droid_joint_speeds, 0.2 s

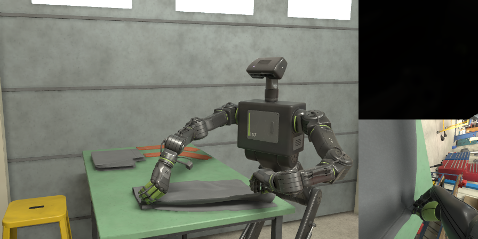R joints 83 -1 -74 26 53 -54 -43, 751 -101 855, 40 -57 -72, 53 78 -32, 0, tips 18 44 125, 22 56 127, 4 48 126, -12 47 122, -27 49 109. L joints 65 37 -57 55 134 -112 -96, 456 202 878, -31 -46 -83, 47 68 -56, 0, tips 17 -47 122, 22 -59 126, 3 -55 124, -12 -51 122, -27 -53 109. Torso joints 323. Base. Camera 1532 765 1329, -73 -66 -16, -67 74 0

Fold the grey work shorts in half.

[0.01, -0.06, 0.00, -0.11, 0.01, 0.01, -0.07, 1.00, 0.000, 0.000, 0.000, 0.000, 0.000, 0.000, 0.000, 0.000, 0.000, 0.000, 0.000, 0.000, 0.000, 0.000, 0.000, -0.10, -0.09, 0.03, -0.30, 0.04, -0.11, -0.18, 1.00, 0.000, 0.000, 0.000, 0.000, 0.000, 0.000, 0.000, 0.000, 0.000, 0.000, 0.000, 0.000, 0.000, 0.000, 0.000, 0.000, 0.000, 0.000, 0.00]
